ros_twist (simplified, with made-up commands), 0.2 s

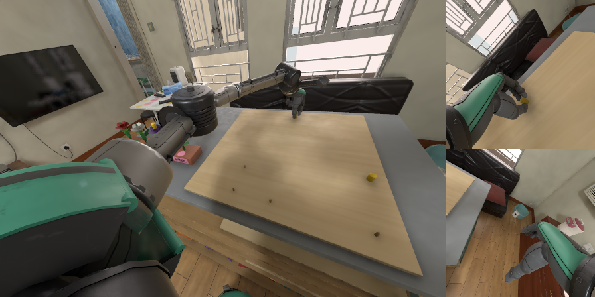R 482 -323 1134, 0 0 -100, 100 0 0, 96, tips 15 -12 123, 21 106 124, 4 106 125, -13 107 122, -28 104 102. L 775 288 881, 4 1 -100, -100 -9 -4, 10, tips 15 -33 125, 24 -58 125, 7 -58 125, -10 -40 66, -21 -39 59. Base. Head 45 30. Camera 165 64 1216, 49 61 -62, 69 -71 -16

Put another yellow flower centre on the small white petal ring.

right_twist: {linear: {x: 0.000, y: 0.000, z: 0.000}, angular: {x: 0.00, y: 0.00, z: 0.00}}
right_gripper: {position: 0.096}
right_thumb: {thumb_x: 0.000, thumb_y: 0.000, thumb_z: 0.000}
right_index: {index_x: 0.000, index_y: 0.000, index_z: 0.000}
right_middle: {middle_x: 0.000, middle_y: 0.000, middle_z: 0.000}
right_ring: {ring_x: 0.000, ring_y: 0.000, ring_z: 0.000}
right_little: {little_x: 0.000, little_y: 0.000, little_z: 0.000}
left_twist: {linear: {x: 0.000, y: 0.000, z: 0.000}, angular: {x: 0.00, y: 0.00, z: 0.00}}
left_gripper: {position: 0.008}
left_thumb: {thumb_x: 0.000, thumb_y: 0.000, thumb_z: 0.000}
left_index: {index_x: 0.000, index_y: 0.000, index_z: 0.000}
left_middle: {middle_x: 0.000, middle_y: -0.008, middle_z: -0.002}
left_ring: {ring_x: 0.000, ring_y: 0.000, ring_z: 0.000}
left_little: {little_x: 0.000, little_y: 0.001, little_z: -0.006}
cmd_vel: {linear: {x: 0.000, y: 0.000}, angular: {z: 0.00}}
head: {pan: 0.00, tilt: 0.00}
